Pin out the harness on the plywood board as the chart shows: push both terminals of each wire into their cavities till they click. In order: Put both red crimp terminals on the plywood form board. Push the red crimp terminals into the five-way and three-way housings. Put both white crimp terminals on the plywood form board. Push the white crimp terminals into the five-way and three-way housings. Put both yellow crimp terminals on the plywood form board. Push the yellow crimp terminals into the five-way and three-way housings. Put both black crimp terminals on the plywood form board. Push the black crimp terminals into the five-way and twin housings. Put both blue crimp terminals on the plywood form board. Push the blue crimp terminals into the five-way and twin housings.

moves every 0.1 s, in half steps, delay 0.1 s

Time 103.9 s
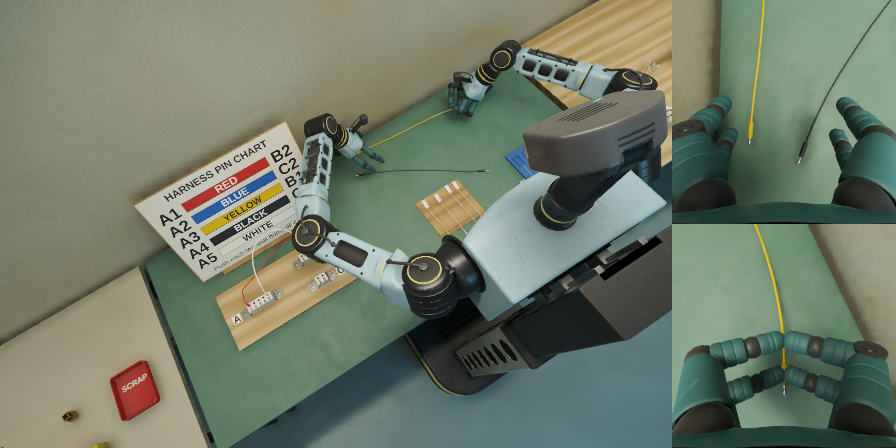C566 R563759453447585493487500599000t519494609i519507609m481507609r481493609e652703410 L494751413549585522551493414099t519558631i519442631m481442631r481558632e468702324

L499540498
Rt500500499 L501530497502502499500
L503518492
L508508484
L514502475
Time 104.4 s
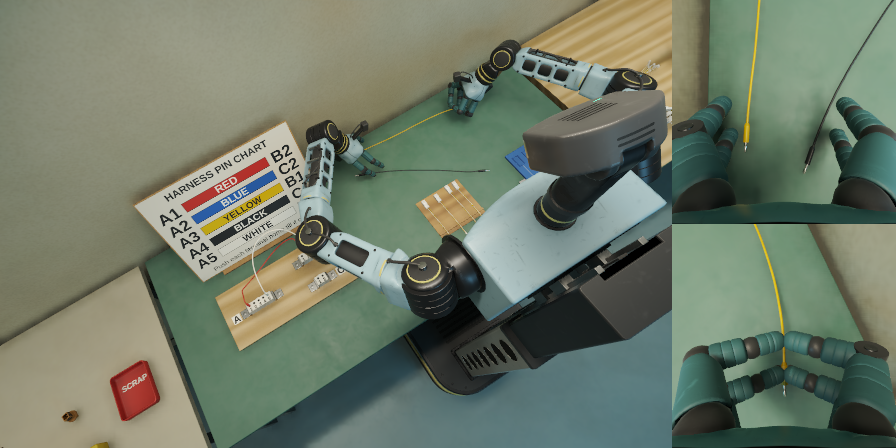C566 R563759453447585493487500599000t519493608i519507609m481507609r481493609e652703410 L494758413549584522550493414099t519558631i519442631m481442631r481558632e469704324

Rt500501500i500498499 L519500466
L521500461
L525500460
L524500458
L523498460e485498469
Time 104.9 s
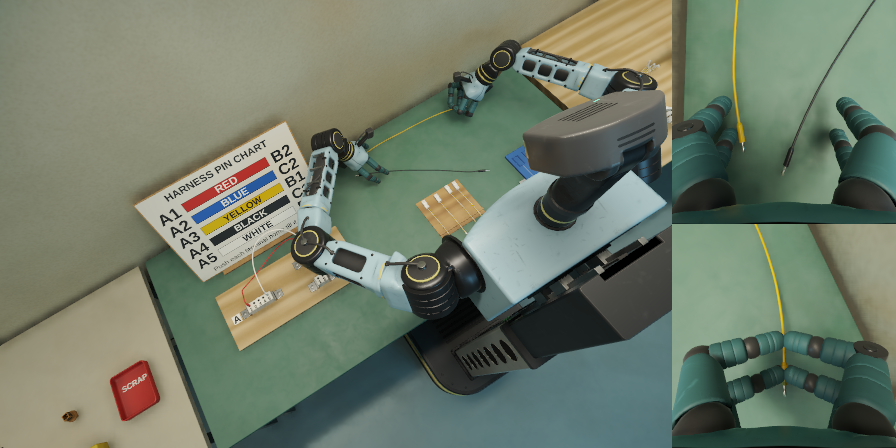C566 R563759453447585493487500599000t519493609i519507609m481507609r481493609e652704410 L498758406549585522550494414099t519558631i519442631m481442631r481558632e467706319

Rt500502499 L520498464e488498477
R501498497502500499500 L517496472t500495500i500505500m500506500r500496500e491496482
L510488481500502500500t500489500i500511500m500512500r500489500e493494488
L506474493501502502500t500489500i500511500m500512500
L499458507503504503500t500489495i500511497m500511496r500490499
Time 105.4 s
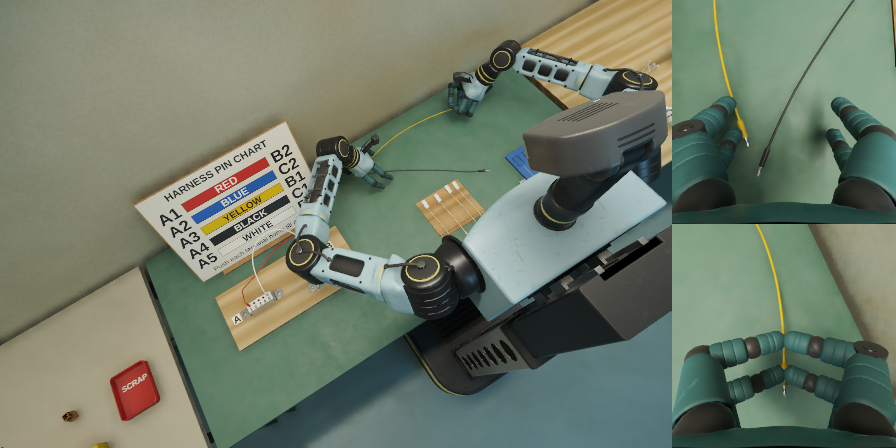C566 R563758453448585493487500599000t519494609i519507609m481507609r481493609e652703410 L501757401549585522550494413085t519550631i519449632m481449631r481552632e464705313

L496448521506506504500t500488488i500511490m500512488r500490492
L492452538508506503500t500483482i500514485m500517482r500489487
L488464550508506503500t500486485i500515483m500515484r500484482
Rt500501500 L488480550506506504500i500512487m500510489r500486486
L490492543t500497496i500505494m500504495r500490490
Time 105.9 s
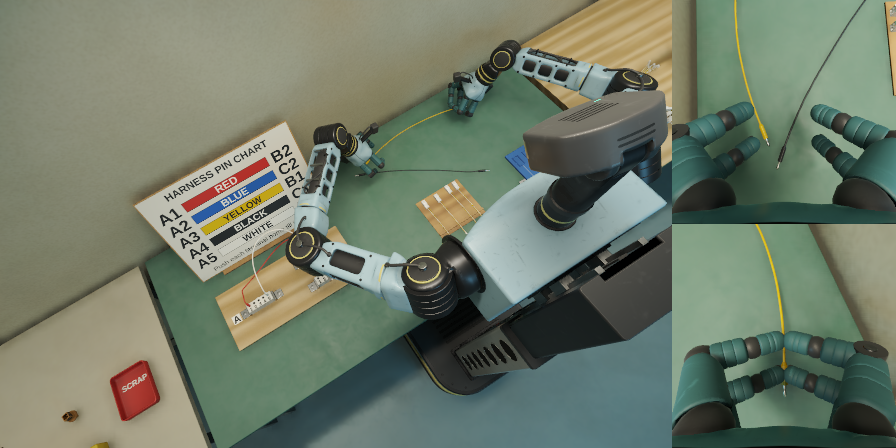C566 R563758453448585494487499599000t519494609i519507609m481507609r481493609e652703410 L500750407548585523547498412043t519528613i519469616m481471615r481533618e465702317

Rt500501499 Li500503497m500502498r500496496
L496498512503500501500i500501500r500499500
Lt500497499i500505498m500505498r500496499
Lt500499500i500501499m500500499r500500499
Lt500501500
